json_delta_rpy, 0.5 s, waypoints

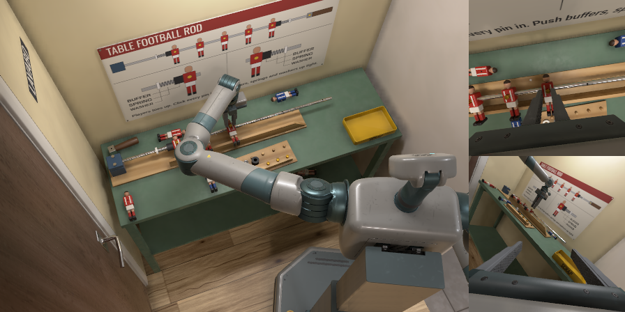R 345 -101 114, 60 79 -12, 73 -48 48, 128. L 546 546 116, 0 0 -100, 42 -91 0, 22. Base. Camera -482 414 1791, 46 5 -89, 10 -100 -1

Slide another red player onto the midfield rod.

{"right": {"position": {"x": -0.2, "y": -0.1, "z": -0.1}}, "left": {"position": {"x": -46.0, "y": 106.1, "z": 53.6}, "rotation": {"roll": 0.0, "pitch": -0.1, "yaw": -12.5}}}
